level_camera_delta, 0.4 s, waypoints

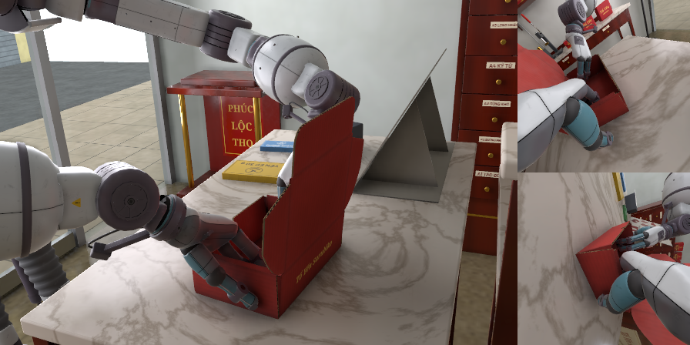R -38 452 660, 56 77 -32, 42 7 91, 4, tips 21 49 153, 30 74 154, 6 71 152. L 53 453 898, -1 100 0, 49 0 87, 40, tips 21 -28 154, 29 -89 155, 6 -89 154. Base. Camera 482, -2 36 93, 100 6 0

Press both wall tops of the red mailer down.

R500500500500500501496t500513495i500497499m501494498 L494498486497501496501t500500499i500500500m500500500 B500500500
